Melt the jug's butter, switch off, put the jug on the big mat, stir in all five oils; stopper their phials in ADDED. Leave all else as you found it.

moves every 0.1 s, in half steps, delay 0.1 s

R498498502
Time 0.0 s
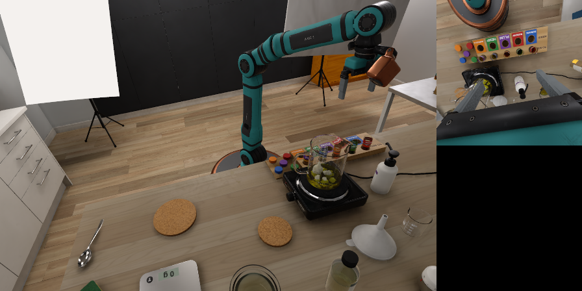C537 R608601439500600500596500529110

B500495500
B500483500
B499466500
B499453500
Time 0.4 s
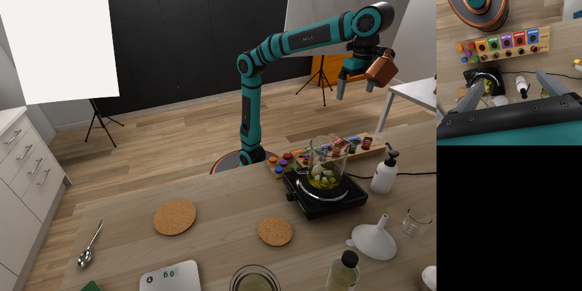C537 R602601437499600500596501529110

B498447500
B499449500
B499457500
B499470500
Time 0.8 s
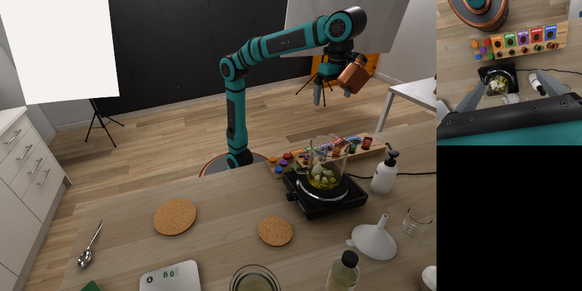C537 R581601431500600500596500529110

hold
hold
hold
hold
